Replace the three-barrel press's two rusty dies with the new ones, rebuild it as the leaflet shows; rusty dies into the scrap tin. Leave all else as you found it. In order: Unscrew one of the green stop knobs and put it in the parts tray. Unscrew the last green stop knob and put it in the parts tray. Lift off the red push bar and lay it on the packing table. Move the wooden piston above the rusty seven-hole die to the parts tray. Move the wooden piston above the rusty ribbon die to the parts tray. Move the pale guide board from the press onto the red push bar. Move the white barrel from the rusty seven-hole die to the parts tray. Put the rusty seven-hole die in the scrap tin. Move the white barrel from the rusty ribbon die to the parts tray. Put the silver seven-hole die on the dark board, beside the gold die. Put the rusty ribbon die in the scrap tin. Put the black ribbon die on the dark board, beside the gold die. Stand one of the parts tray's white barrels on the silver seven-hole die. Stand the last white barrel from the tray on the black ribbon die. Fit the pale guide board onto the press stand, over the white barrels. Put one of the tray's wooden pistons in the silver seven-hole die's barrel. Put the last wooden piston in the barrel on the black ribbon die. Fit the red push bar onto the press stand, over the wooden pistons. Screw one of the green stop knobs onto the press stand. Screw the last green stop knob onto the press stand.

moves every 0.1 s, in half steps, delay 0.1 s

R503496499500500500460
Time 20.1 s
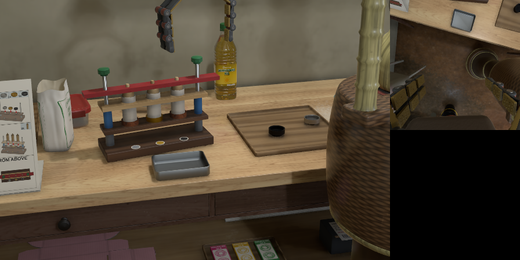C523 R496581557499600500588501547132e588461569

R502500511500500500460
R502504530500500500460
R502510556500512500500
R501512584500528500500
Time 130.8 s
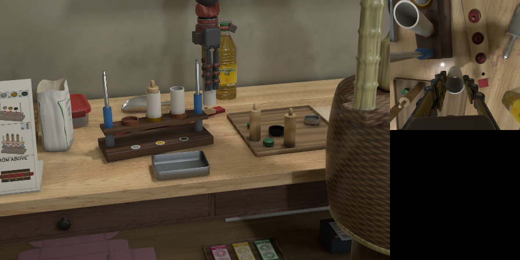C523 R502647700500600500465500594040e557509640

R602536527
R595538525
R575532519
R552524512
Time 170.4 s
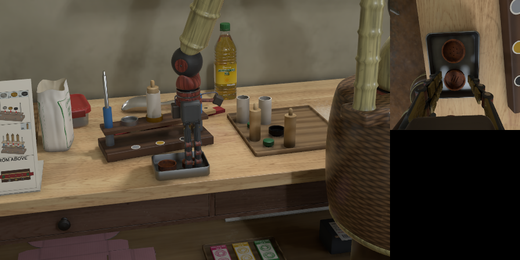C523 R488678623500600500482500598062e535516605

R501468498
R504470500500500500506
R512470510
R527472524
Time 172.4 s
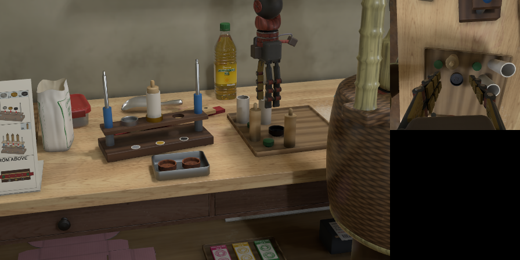C523 R547654674499600499465501594068e578493632

R523570508
R511550505
R506526499
hold
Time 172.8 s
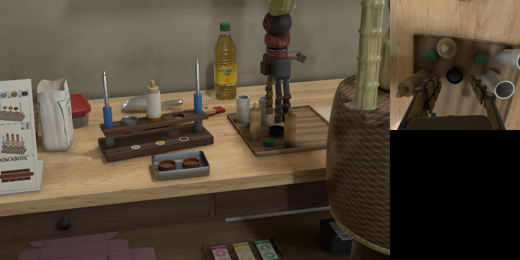C523 R553668678500600499465501594068e577503640

hold
hold
R506516502
R510534504
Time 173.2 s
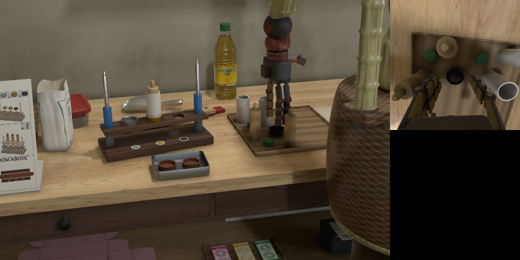C523 R554669677500600500464500593068e577504640

R509542501
R504534500
R504518498
R504504498
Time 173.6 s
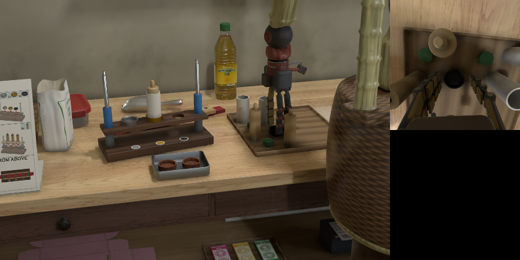C523 R554677678500600500465500593068e575510644

hold
R503496499500500500474
hold
hold
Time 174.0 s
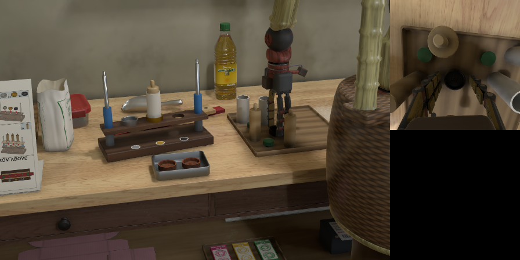C523 R555677678500600500464500593068e575511644

hold
hold
hold
hold
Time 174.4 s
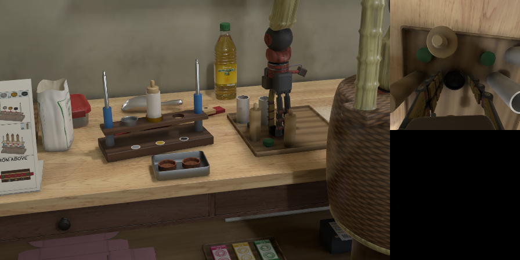C523 R555678678500600500464500593061e575511644

hold
hold
hold
R503498499502500501490
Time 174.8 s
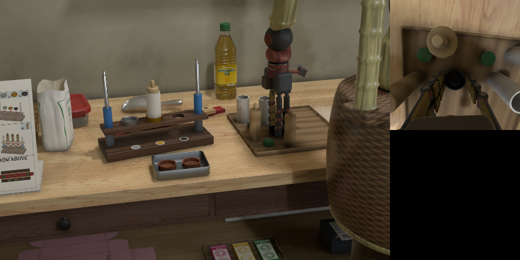C523 R555677678500600500464500593049e575511644

hold
hold
hold
hold
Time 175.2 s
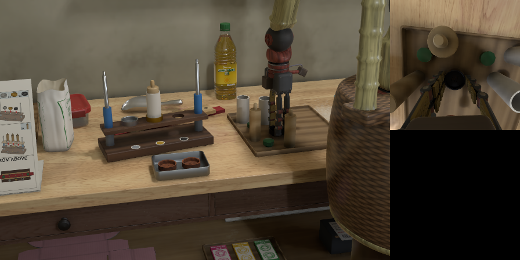C523 R555677678500600500464500593049e575511644

hold
hold
R500480500
R499458502
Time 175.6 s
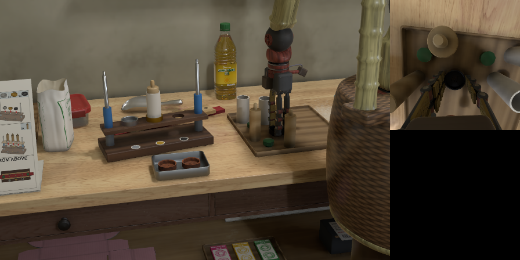C523 R555677678500600500465500593049e575511644

R490426508500498500500
R482408510498496499500
R468396513498492499500
R459400512497488501500
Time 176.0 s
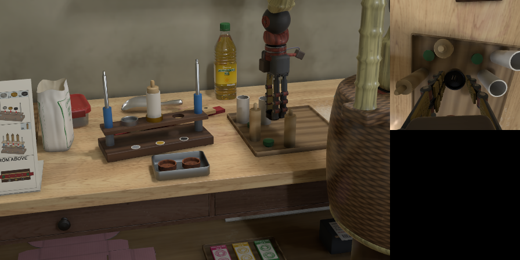C523 R552664680500600501463499593049e577501639

R444408507499484502500
R431420494500482500500
R418440476500480500500
R411462460500478500500
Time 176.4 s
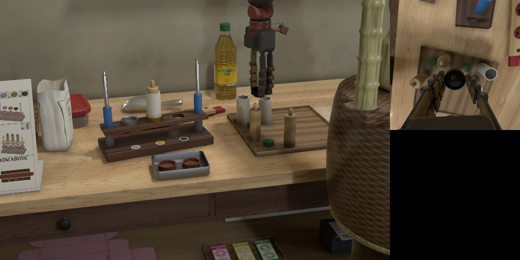C523 R539644680500600501452499588049e577491630

R410482448499480502500
R412490442499482502500
R412492442499484502500
R411494443499484502500
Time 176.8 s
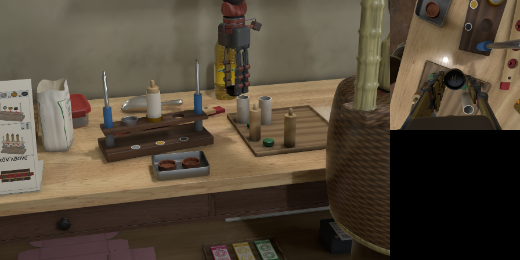C523 R521641670501600501441500581049e568490623

R405498452499486502500
R402504464499486502500
R400514489499488502500
R405524515499490502500
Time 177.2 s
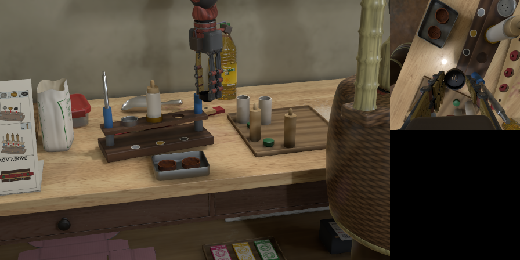C523 R501641660501600501433500574049e557494618

R418536540498492503500
R431540553500494504500
R454536547
R472526532
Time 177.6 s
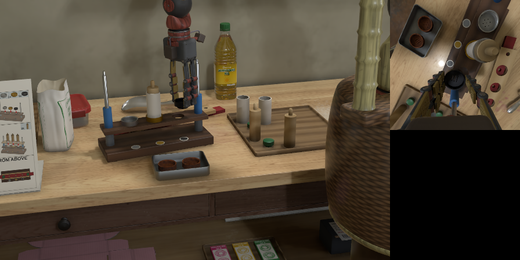C523 R481649668501600499428501570049e546507623

R490516515
R500510504
hold
hold
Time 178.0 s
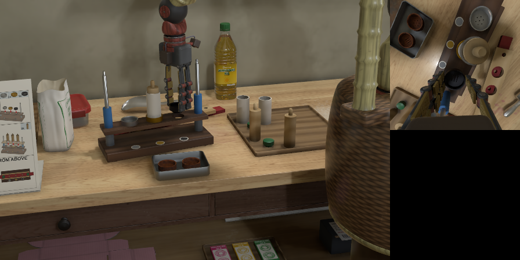C523 R478653671500600500428500570049e543513626

hold
R504508500
R504520500
R503526499
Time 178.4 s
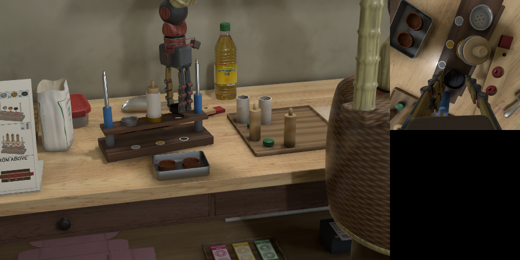C523 R478654671500600500428500570049e542513626

R501520498500500500516
R503510499
Re490506508
hold
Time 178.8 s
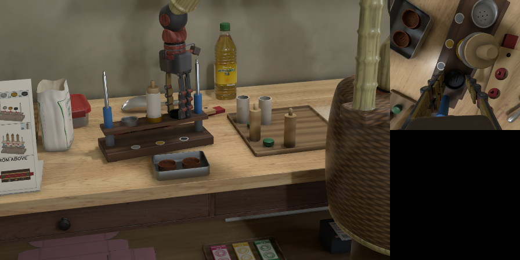C523 R478659671500600500428500570049e541517627

hold
hold
hold
hold
R501480498
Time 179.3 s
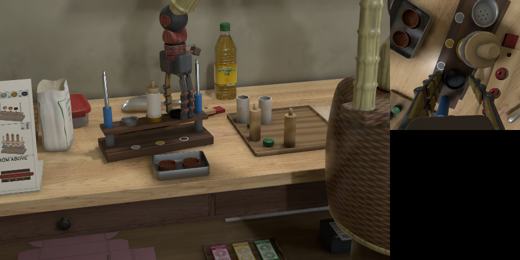C523 R478660671500600500428500570065e541517627

R504464498500500500495
R516438494502502501500
R534424491500506500500
R547422504500510500500
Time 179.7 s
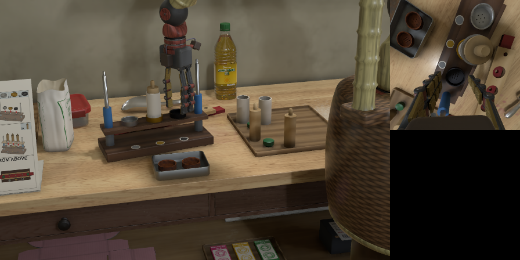C523 R479653670500600500429500570065e543511626

R561438520498514499500
R571460541498518499500
R579478555498520499500
R584492562499524497500
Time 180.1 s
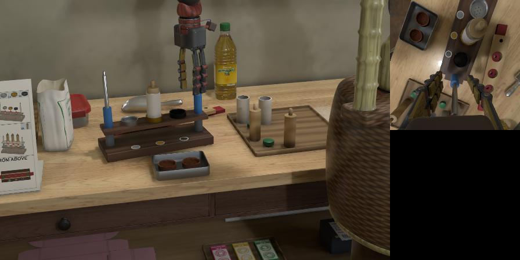C523 R491640674499600500436499577060e553500625

R584500562501526498500
R585506561501528498500
R582508561500528500500
R578516564500524500500
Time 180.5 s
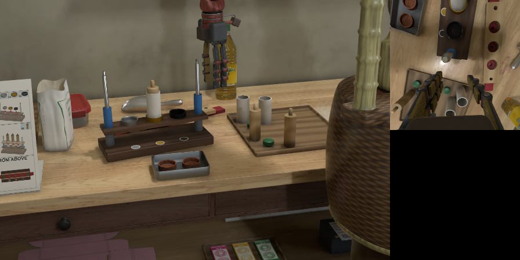C523 R506641686500600500449500586060e561499632

R575530562501518498500
R570540558501510498500
R562544551501506498500
R546540536
